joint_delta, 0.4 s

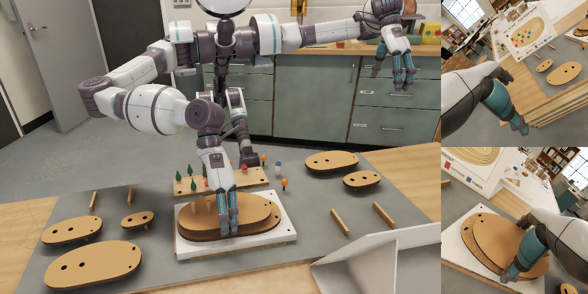R joints 119 40 -82 93 -126 71 -124, 902 -140 844, 1 -1 -100, 100 1 1, 119, tips 21 -15 151, 30 134 151, 6 133 153. L joints 76 92 -17 122 84 -76 32, 605 474 1041, 0 0 -100, -100 0 0, 119, tips 21 14 152, 30 -130 154, 6 -130 154. Torso joints 282. Base. Camera 1500 -213 1393, -85 10 -51, 15 99 -6

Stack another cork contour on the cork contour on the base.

R497500499499499497499494t499512502i500490503m501493501
